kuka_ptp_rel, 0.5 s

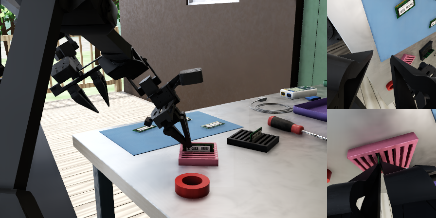R joints 54 34 79 -37 68 98, 449 -128 35, 48 -28 -83, 50 87 0, 3. L joints 69 15 96 -27 51 -30, 300 45 99, 46 -19 -87, 80 -34 49, 30. Camera 101 -770 313, 40 88 -26, 91 -42 -2

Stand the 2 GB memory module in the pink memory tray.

R: PTP_REL {A1 0.03, A2 0.05, A3 0.56, A4 -0.11, A5 -0.53, A6 0.67}
R: GRIP(13.5)
